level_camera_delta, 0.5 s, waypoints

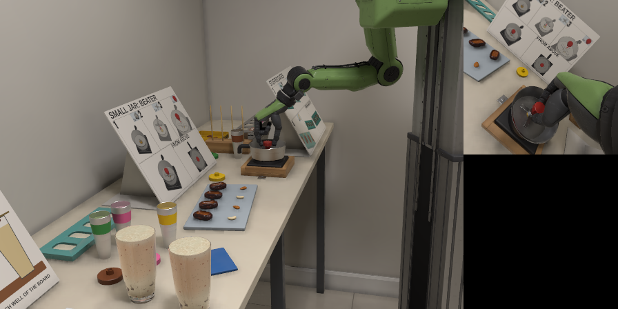R 94 418 1540, 0 100 0, -99 0 13, 13, tips 14 26 125, 16 65 126, 6 44 73, -10 41 65. Base. Camera 510, -1 28 96, 100 5 0

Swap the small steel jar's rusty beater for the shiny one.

R500499499500500500503t487500500i512501500m500500499r500500499
